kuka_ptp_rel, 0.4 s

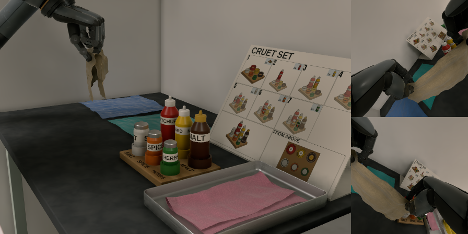R joints 91 46 -81 121 -127 101 -67, 459 -28 248, 16 -8 -98, 92 -35 17, 0, tips 16 40 122, 24 52 123, 6 45 63, -14 43 56. L joints 14 25 -14 131 28 -85 10, 538 143 246, 16 -8 -98, -87 46 -18, 0, tips 15 -41 122, 24 -54 124, 6 -45 63, -14 -43 56. Torso joints 708. Base. Camera 93 -1015 390, 51 81 -28, 85 -53 1

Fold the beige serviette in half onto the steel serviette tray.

R: PTP_REL {A1 3.92, A2 -0.84, A3 0.43, A4 -3.86, A5 3.60, A6 1.19, A7 -0.63}
L: PTP_REL {A1 6.13, A2 0.57, A3 2.48, A4 -3.88, A5 5.63, A6 -1.32, A7 -2.66}
